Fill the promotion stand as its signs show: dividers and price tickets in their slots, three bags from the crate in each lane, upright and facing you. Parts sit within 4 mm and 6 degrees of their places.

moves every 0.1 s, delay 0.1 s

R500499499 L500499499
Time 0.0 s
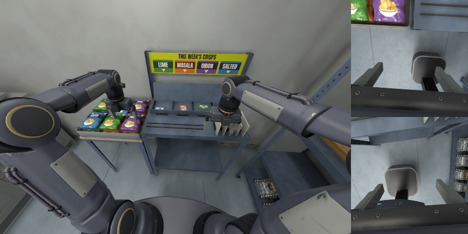C545 R547612335500600500599500488110e572541262 L430618362500600500599500489110e424545285

B503499500
B512496501
B524491503
B537487504
B547484504
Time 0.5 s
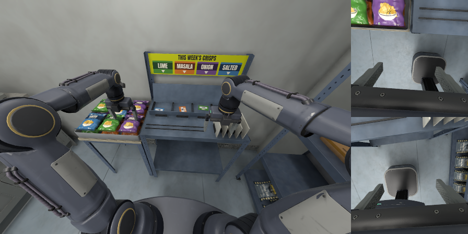C545 R547612336500600500599500488110e572541261 L430618363500600500599500489110e423545285

R502501501 B555481505
L501500500 B559480506
B563478507
B563478506
B560479506
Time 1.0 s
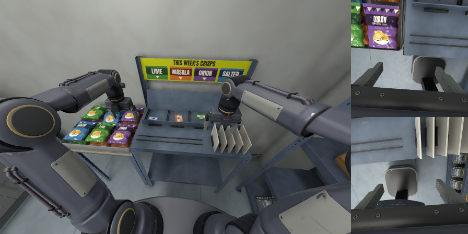C545 R547613336500600500599500488110e571541259 L430618362500600500599500489110e422545282

B555481505
B547484505
B538487504
B526491502
B513495501
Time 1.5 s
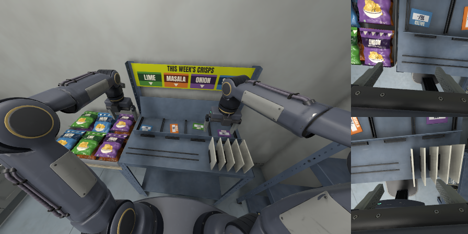C545 R547613335500600500599500488110e571541259 L430618361500600500599500489110e423545283

hold
hold
hold
hold
hold
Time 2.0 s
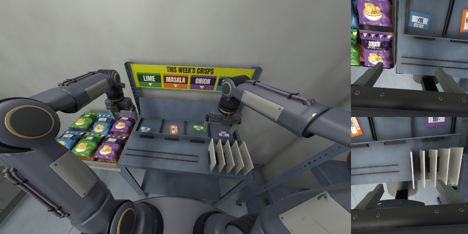C545 R547612335500600500599500488110e572541262 L430618362500600500599500489110e424545285

hold
hold
R512502491501500500500 L514501495501500500460
R525504483502500500500 L531504490501500500460
R540507474504500500500 L549505484502500500460
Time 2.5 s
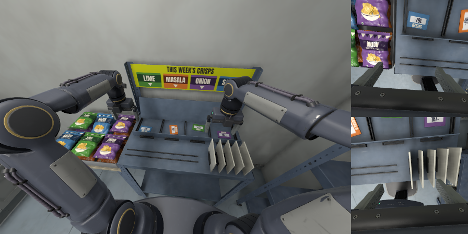C545 R550613333500600501599500489110e573541260 L434619361500600500599500489110e424545284

R549508468504500500500 L560507482503500500500
R555509464505500499500 L566508480504500500460
R556510463505500499500 L568509479503500499460
R555510463505500499500 L567509479503500499460
R554509464504500499500 L566509480503500499472
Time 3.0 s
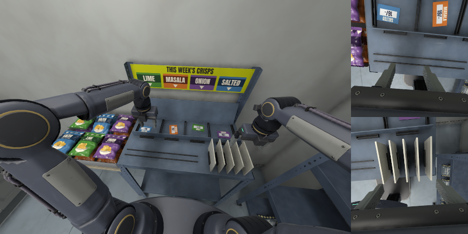C545 R576618317501600509599500489110e578541237 L465623352500600505599500489050e428542282

R555509464504500499500 L568509480503500499500
R552509466504500499500 L568509479503500499500
R543508471504500499500 L568509479503500499500
R532505478503500499500 L567509479503500499500
R518502487 L568509479503500499500
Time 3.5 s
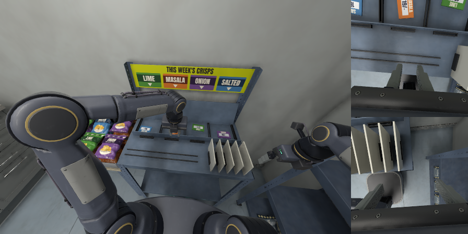C545 R602623300501599517599500489110e575544220 L500628341501599511599500489030e440542288

L566509480504500499500
L566509480504501499500
L567509479503501499500
L566509480503500499500
L566510480503500499500
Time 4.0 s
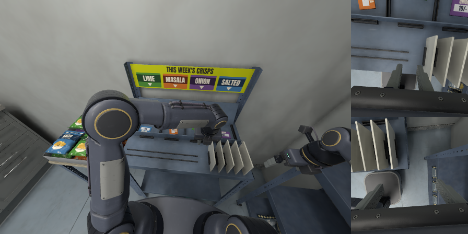C545 R605623298502598517599500489110e574544218 L535633330501599517599500489030e464546293

L557514482503500499500
L545518485
L527520491502500499500
L513519496
L503512499
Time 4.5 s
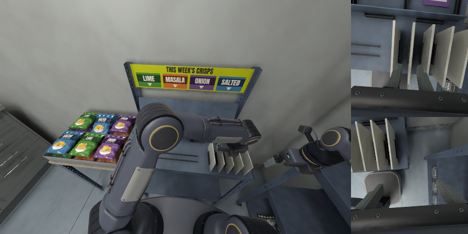C545 R604623298502599517599500489110e574544218 L559642323502598521599501489030e487554293

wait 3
L499499499
hold
hold
R498499499 L498498498
hold
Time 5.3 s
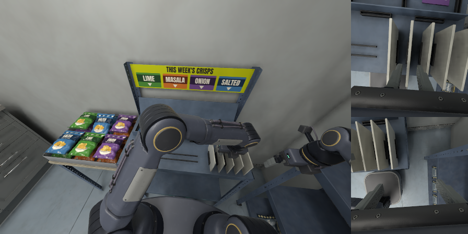C545 R604623298502599517599500489110e574544218 L560644323502598521599500489030e489555293

hold
hold
L498506500
L498514501
L498522501
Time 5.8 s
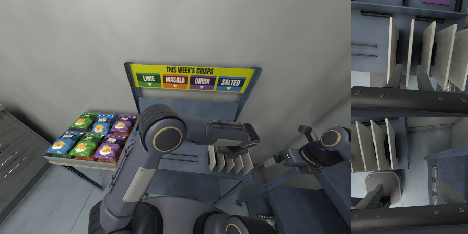C545 R604623298502599517599500489110e574544218 L559646323502598521599500489030e489555293

L499525500e508510507
L499523500500500500500
L499518499500500500470
L498509499
L499502499
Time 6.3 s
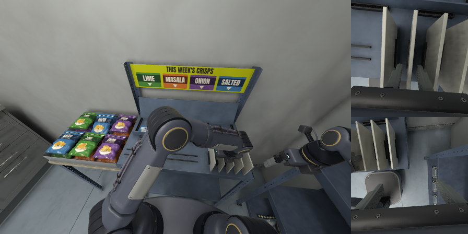C545 R604623298502599517599500489110e574544218 L559657323502598521599500489029e492559295

hold
hold
hold
L499497499
L499488499
R497499500500500500460 L499475499
